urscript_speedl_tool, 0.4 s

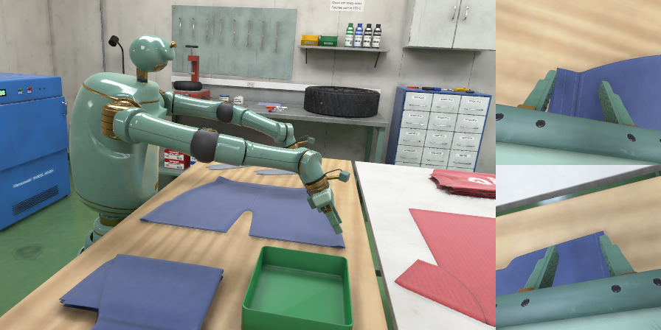R 288 470 1037, 51 85 -11, -20 -1 -98, 59. L 254 469 1451, 49 87 -9, -18 0 -98, 60. Base. Camera 525, 1 28 96, 100 -5 0

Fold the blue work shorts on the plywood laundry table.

speedl(in_tool([-0.007, 0.002, 0.029, 0.00, 0.00, 0.00]), a=5) # right
rq_move(118) # right
speedl(in_tool([-0.007, 0.000, 0.029, 0.00, 0.00, 0.00]), a=5) # left
rq_move(116) # left
set_base([0.000, 0.000, 0.000])
